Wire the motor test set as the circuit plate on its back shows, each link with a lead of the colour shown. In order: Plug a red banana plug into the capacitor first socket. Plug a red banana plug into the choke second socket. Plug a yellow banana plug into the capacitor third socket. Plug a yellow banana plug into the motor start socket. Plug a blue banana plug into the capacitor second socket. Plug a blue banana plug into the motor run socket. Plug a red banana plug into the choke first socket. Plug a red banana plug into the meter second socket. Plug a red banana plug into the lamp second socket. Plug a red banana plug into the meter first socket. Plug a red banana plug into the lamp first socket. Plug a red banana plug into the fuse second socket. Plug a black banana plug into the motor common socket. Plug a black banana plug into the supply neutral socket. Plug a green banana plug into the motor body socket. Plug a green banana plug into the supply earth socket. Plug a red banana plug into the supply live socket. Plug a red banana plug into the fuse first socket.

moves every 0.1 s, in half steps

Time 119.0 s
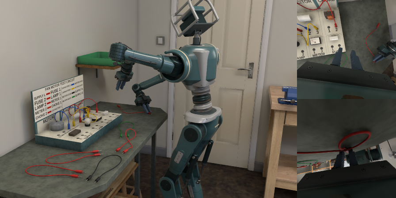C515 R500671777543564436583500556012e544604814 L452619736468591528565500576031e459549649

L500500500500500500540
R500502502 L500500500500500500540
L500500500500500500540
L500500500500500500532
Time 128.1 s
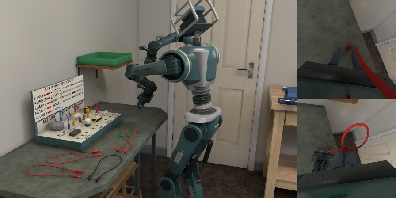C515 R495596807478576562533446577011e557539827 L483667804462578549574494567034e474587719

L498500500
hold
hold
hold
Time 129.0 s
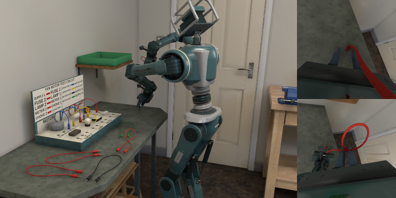C515 R495596807478576562533446577011e557539827 L483667804463580547574494567034e474587719

L497500505493502495500
L499500504493502495500
L501500504493500495500
L501500504495500497500
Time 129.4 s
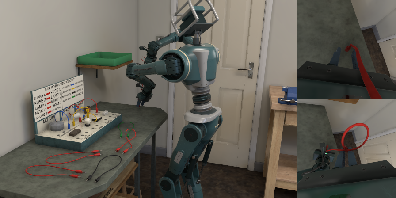C515 R495596807478576562533446577011e557539827 L483667805466584543574495567034e475586720

hold
hold
L500500500500500500466
hold
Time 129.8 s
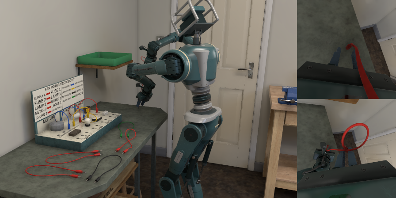C515 R495596807478576562533446577011e557539827 L483667805467584542574496567030e475586721

hold
hold
hold
hold
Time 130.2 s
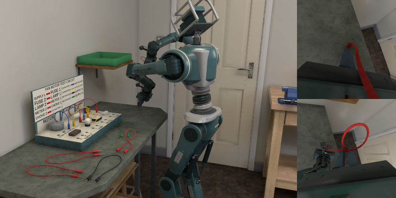C515 R495596807478576562533446577011e557539827 L483667805467584542574496567000e475586721

R500498502 L500498498
R506490507500500502500 L499488494
R511480514497500505500e529488510 L495474489502498502500
R523468528493498508500 L495454479505498503500e479466486
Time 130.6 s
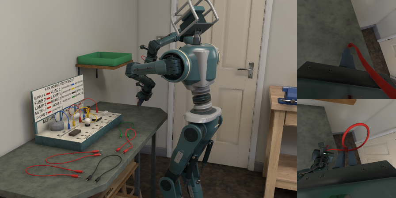C515 R496594809477576561534447578011e560538828 L482665804466584543574495567000e474584719

R534462542490498510500 L493436469505498505500e470452476
R543466556485498516500 L491426459505496505500e466448467
R547478563482500518500 L488424454503496505500e467448462
R547500563480500521500 L487424450501496504500e468444458
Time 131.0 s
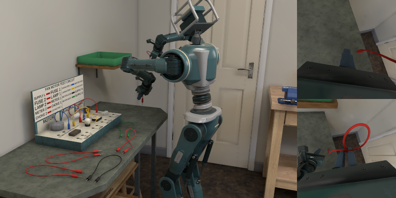C515 R504587819468579553538459583011e581540836 L480650796462581545572496569000e467574713

R544520560478498523500 L484424446500494502500e472446455
R533542548478498523500 L484426446498494502500e475444452
R525562538478498523500 L482428445496494501500
R513578524480500521500 L481432441496494501500
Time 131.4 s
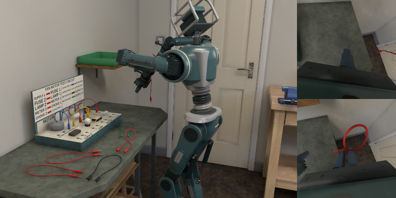C515 R511595830454579540542480588011e604554840 L477635785459580543570497571000e461562703

R505586513482500518500 L478434439496494499500
R498588500485498516500 L480440437496494499500
R497580497487498515500 L481448441496494501500e489458443
R497562495490498510500 L486462454496496501500
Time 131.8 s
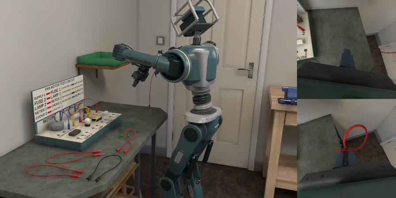C515 R512613831444577531543495590011e612563840 L473622772458581540567499574000e458553690

R497540497493500506500 L489478470
R498520498497500503500 L495490485498498500500
hold
hold
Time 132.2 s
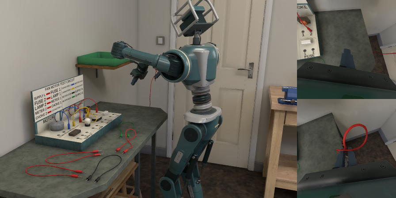C515 R511618830442577528543500590011e613565840 L471618768457582538566500575000e457551686

hold
R500500500
hold
hold
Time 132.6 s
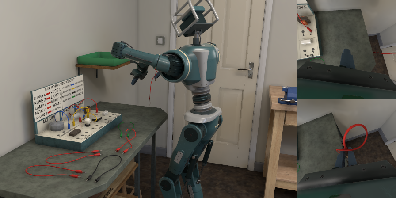C515 R511618830442577528543500590011e613565840 L471618768457582538566500575000e457551686

hold
hold
hold
hold
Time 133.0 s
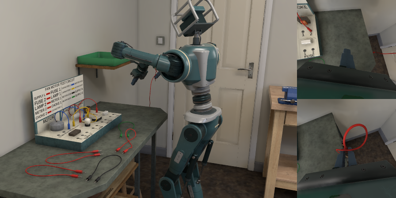C515 R511618830442577528543500590011e613565840 L471618768457582538566500575000e457551686

hold
hold
hold
hold
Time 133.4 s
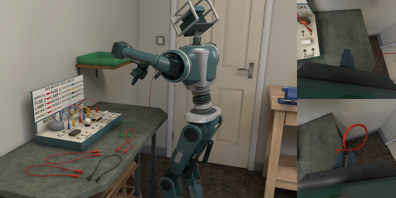C515 R511618830442577528543500590011e613565840 L471618768457582538566500575000e457551686

hold
hold
hold
hold
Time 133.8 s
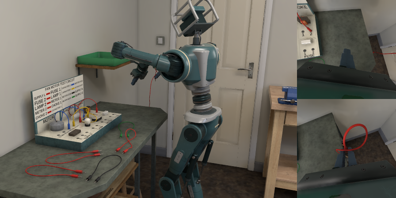C515 R511618830442577528543500590011e613565840 L471618768457582538566500575000e457551686

hold
R497488507505500495500 L503504503500502500540
R495470513510502488500 L508508507500504498540
R492442520516502480500e460462505 L508510507500504498540
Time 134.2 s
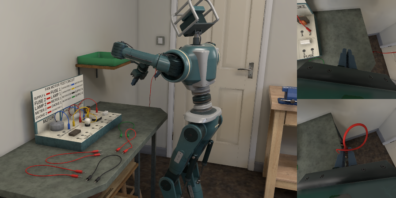C515 R511615832445578530543495590011e611564841 L472619769457582538567500574008e457551687

R489418523520500477500 L508510507500504500540
R489406517518498480500 L512512508500504500540
R491410506513496487500 L517516511500506500540
R490430490508496492500 L520520514500508500540
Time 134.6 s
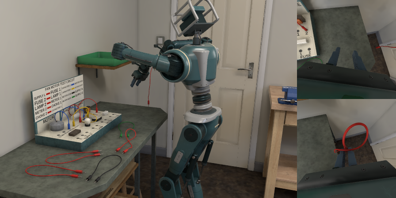C515 R509597835456580540540478589011e603555841 L474622770459582540569500572044e458553689

R489456478 L522524518500510500540
R486478466 L525526519500510500537
R485492460e471478496 L527526519500510500500
R484498456 L527526519500512500500e505508521
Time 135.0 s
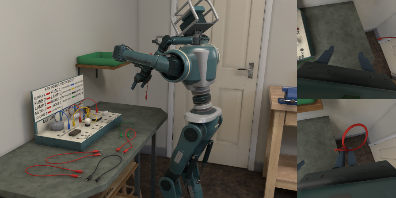C515 R506591829457581541539476589011e597550840 L479627774462582542574500567080e458556694

R484498454500498500500 L527528519500512500500
R484500454 L527528519500512500500
R484502454 L529528520500512500500
R484500456 L527528521500512500500
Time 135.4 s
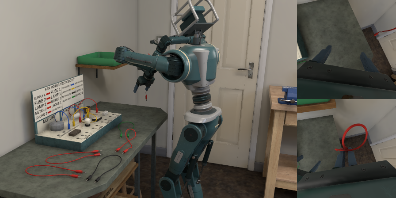C515 R503591821457581540538476589011e589546839 L484632778465582545579500561090e460559699

R486500456 L527528521502512500500
R486502456 L527528519502510500500
R487504458 L524526517500510502500
R488508464 L525524519500512502500
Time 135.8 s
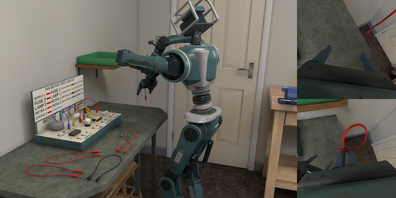C515 R500592810457581540538476589011e581544837 L491639782469582549584500554090e462564704

R490516472e471490490 L525524519502510500500e511512522
R492524481 L522522516502508500500e511512520
R496530491 L517518511500508500500
R499536496 L514512509500506500500
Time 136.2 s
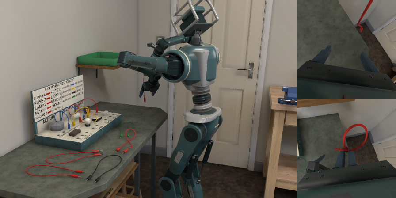C515 R498596806456581540538476589011e576544836 L495643785472581551588500548090e463567708

R500538498 L510508508500504502500
R500530500 L508508507500504502500
R500516500 L507508505
R502506500 L505506503
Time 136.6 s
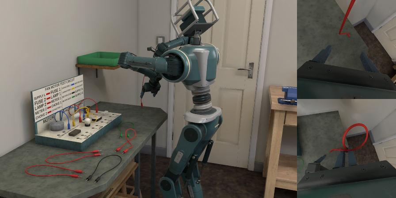C515 R498602806456581540538476589011e574546837 L497645787473581552589500545090e464568709

R500502500
hold
hold
hold
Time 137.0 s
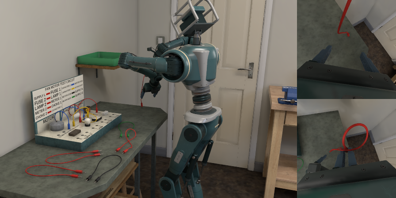C515 R498603806456581540538476589011e574547837 L497645787473581552589500545090e465569710

hold
L499506504502494498460
L499514513505486497500
L497528525509474496500
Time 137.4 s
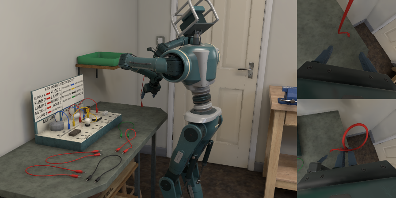C515 R498602806456581540538476589011e574547837 L497647788472580552587498550078e465571711

L493540534513462493500
L493548543519454492500e532564534
L491550545523452491500e538564535
L491550543523452491500
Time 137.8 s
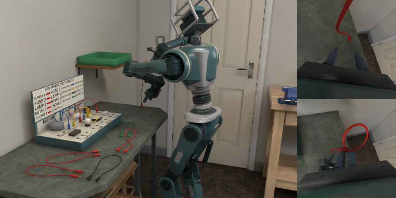C515 R498602806456581540538476589011e574547837 L496656797460576551567487573050e472584717

L489548541523454493500
L488540538521464495500
L485532532518474496484
L479522527512484497500
